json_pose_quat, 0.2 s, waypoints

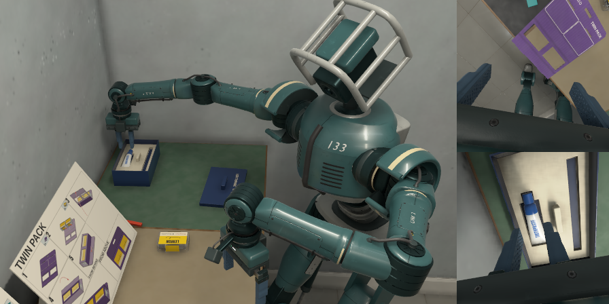R 381 -721 103, 1 0 -100, -82 58 -1, 30. L 467 178 257, 0 0 -100, 0 -100 0, 110. Base. Camera 883 808 1061, -44 -72 -54, -85 53 -2
{"right": {"position": [0.381, -0.721, 0.103], "rotation": [0.002, -0.460, 0.888, -0.002], "gripper": 0.030}, "left": {"position": [0.467, 0.178, 0.257], "rotation": [0.000, 1.000, 0.001, 0.000], "gripper": 0.110}, "base": [0.000, 0.000, 0.000]}

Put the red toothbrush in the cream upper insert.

{"right": {"position": [0.381, -0.721, 0.112], "rotation": [0.001, -0.460, 0.888, -0.002]}}
